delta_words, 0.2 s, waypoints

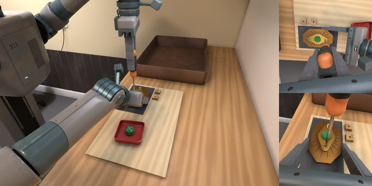R -28 427 560, 24 63 74, 95 0 -31, 88. L -33 268 555, 0 100 1, -12 1 -99, 33. Base. Camera 1256, -1 58 81, 100 2 0

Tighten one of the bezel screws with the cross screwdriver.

R down 1 tipaway 0 close 10 L right 1 down 3 away 2 cw 37 close 33
